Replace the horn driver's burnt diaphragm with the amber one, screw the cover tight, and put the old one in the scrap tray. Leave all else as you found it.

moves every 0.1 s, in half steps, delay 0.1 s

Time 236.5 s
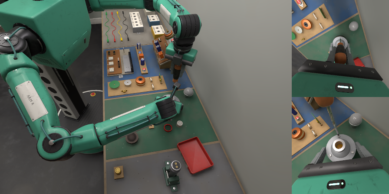C552 R533660371523571567594500467098e433621300 L536622378500600500589500453029e511577468

L496506502
L496506502
L498504502500506500500
L498504502500546502500
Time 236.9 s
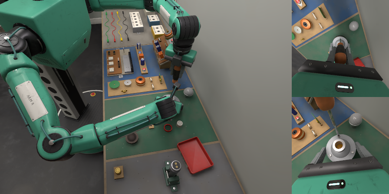C552 R533660371523571567594500467098e433621300 L536623377501600500588500452029e511578468

L498502502500588502500e499508492
L498502504500608502500
L498502504500612502500e500504494
L498502504500614502500
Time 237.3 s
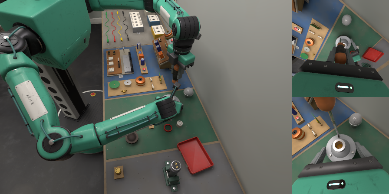C552 R533660371523571567594500467098e433621300 L536623377501600500545500411029e511579467

L498502502500614502500
L498502502500614502500e499508492
L498502502500614502500
L498502504500614502500
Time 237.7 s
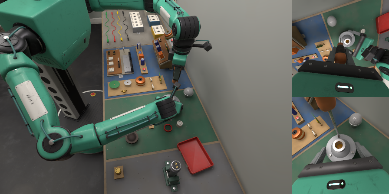C552 R533660371523571567594500467098e433621300 L536623377500600500464500407029e511579467

L498502504500614502500e500506494
L498502504500616502500
L496502502500616502500
L496502502500616502500e498502496
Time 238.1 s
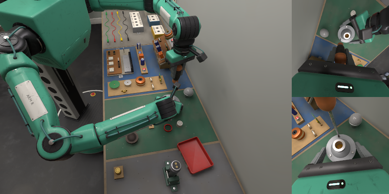C552 R533660371523571567594500466098e433621300 L536623377500600500407500463029e511580467

L496502502500616502500
L498502504500618502500
L498502504500610502500
L498502504500572502500
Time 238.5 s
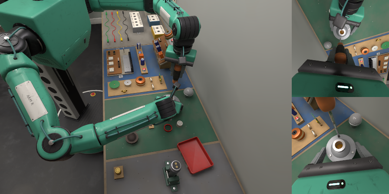C552 R533660371524571566594500466098e433621300 L536623377500600500409500541029e511580467

L496502502500532500500
hold
hold
L498500504500492502500e498494498
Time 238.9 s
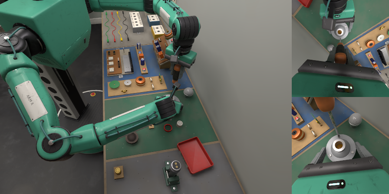C552 R533660371524571566594500465098e433621300 L536623377501600500419501559029e511581467

L498498504500480502500e498494498
L498488504500484502500
L498480502500486500500
L500480502500452500500
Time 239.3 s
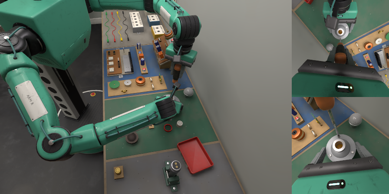C552 R533660371524571566594500466098e433621300 L536622378500600500414500551029e511580467

L504488500500412500500
L510492497500392500500e495498482
L516496495500388498500e493494480
L519496489500386498500e490496471
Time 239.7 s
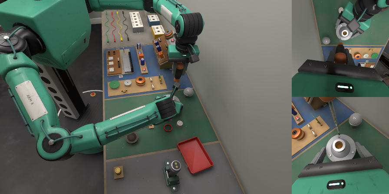C552 R533660371524571567594500466098e433621300 L538620377499600500401499489029e511579466

L523496480498386498500e487498461
L520496475498386498500e485496451
L514496469500386498500e478496443
L506496466500388498500e476498440
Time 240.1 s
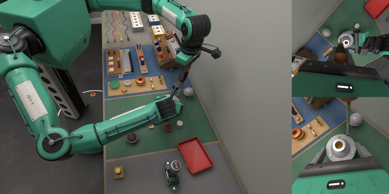C552 R533660371524571566594500466098e433621300 L542620372500600500441500419029e508577459

L498496464500388498500e474502442
L492496468498386498500e477500453
L486498473498386498500e479496463
L485496479500386498500
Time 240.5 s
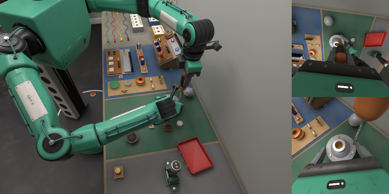C552 R533660371523571567594500466098e433621300 L542620363500600500531500405029e503576448

L483496485500388500500
L485504493498388500500
L490508499498394498500
L494506502500432498500e497502490
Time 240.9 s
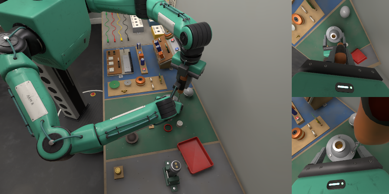C552 R533660371523571567594500466098e433621300 L539620360500600500586500449029e501577445

L496500502500474500500
hold
hold
L498504506
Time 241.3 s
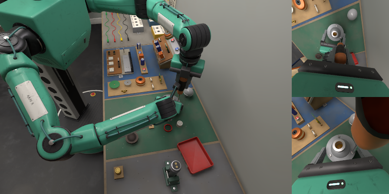C552 R533660371523571567594500466098e433621300 L539621360500600500594500467029e501577445

L498508506500500500500
L500508504
L498506504500508500500
L498502504500550500500
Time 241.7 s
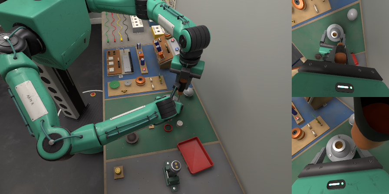C552 R533660371523571567594500467098e433621300 L539622360500600500594500465029e502578446

L498502504500594500500
L498502504500616502500e495504488
L498504504500620500500
L498504502500622500500
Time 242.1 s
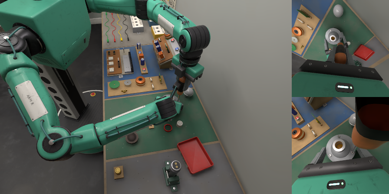C552 R533660371523571567594500467098e433621300 L539622360500600500554500416029e502578446

L498504502502622502500e491504487
L498504502502622502500
L498504504500624500500
L498504504500624502500
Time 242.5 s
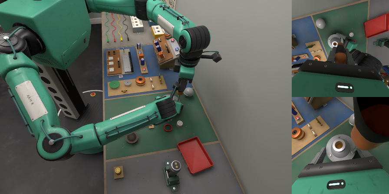C552 R533660371523571567594500467098e433621300 L539622360500600500469500405029e502578445

L498504504500622502500e496502494
L498504504500622500500
L498504504500622500500
L498504504500622502500
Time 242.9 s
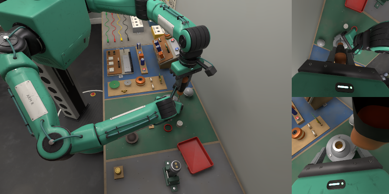C552 R533660371523571567594500467098e433621300 L539622360500600500406500465029e502578446

L498504504500622500500e497502492
L496504504500624500500
L496504504500624500500
L498504504502622502500
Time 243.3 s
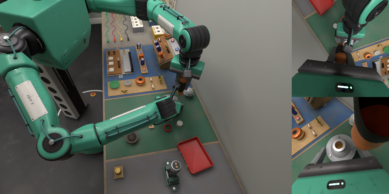C552 R533660371523571567594500467098e433621300 L539622360500600500420500560029e502579446

L498504504502622502500e493504488
L498504504500622500500
L498504504500622500500
L498504504500622502500e494502494
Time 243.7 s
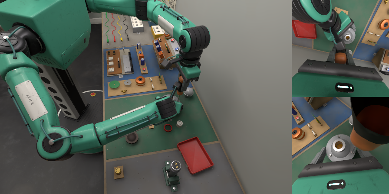C552 R533660371523571567594500467098e433621300 L539622360500600500485500599029e502579446

L498502504500612500500
L498496504500560500500
L498490504500498500500
L498488504500440500500
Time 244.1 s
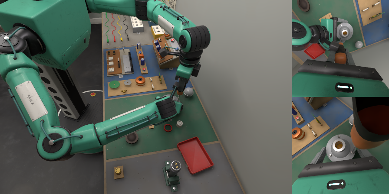C552 R533660371523571567594500467098e433621300 L539622360500600500541500591029e502579445

L496492504500402498500
L496496504500386498500e497496488
L498496502500384500500
L498496504500382500500
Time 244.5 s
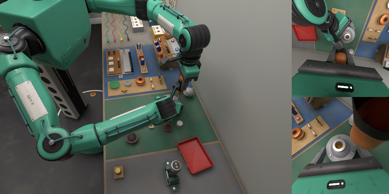C552 R533660371523571567594500467098e433621300 L539621360500600500463500593029e502578445

L496500504500382500500e495502492
L498498504500382498500
L498496504500382498500
L498498504500382500500e494500494
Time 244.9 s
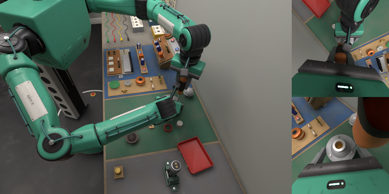C552 R533660371523571567594500467098e433621300 L539621360500600500405500532029e502578445

L498498504500382500500
L498496504500382498500
L496498502500382498500
L498498504500382500500e493498492
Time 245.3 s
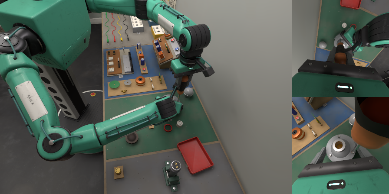C552 R533660371523571567594500467098e433621300 L539621360500600500409500458029e502578445

L498498504498382500500
L498496504498382498500
L498498504500382498500
L498498504500382500500e493496492
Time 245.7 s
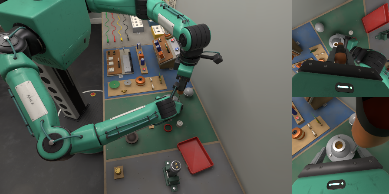C552 R533660371523571567594500467098e433621300 L539621360500600500473500404029e502578446

L498498504500382500500
L498496504500382498500
L496498504500382498500
L498498504500382498500
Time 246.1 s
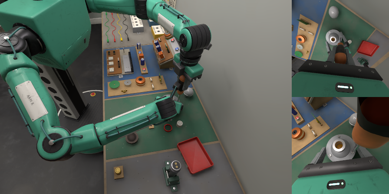C552 R533660371523571567594500467098e433621300 L539621360500600501565500424029e501577445

L498498504498390500500e497498492
L496498504498430500500
L498496504
L498498504500496500500
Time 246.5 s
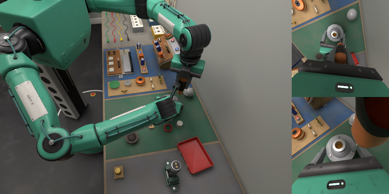C552 R533660371523571567594500467098e433621300 L539621360500600500594500467029e502577446

hold
hold
L496500502
L496504502
L498506502
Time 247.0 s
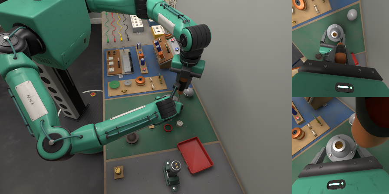C552 R533660371523571567594500467098e433621300 L539621360500600500594500467029e502577445

L498506504500508500500
L498502504500548500500
L498502504500594500500
L498502504500616500500
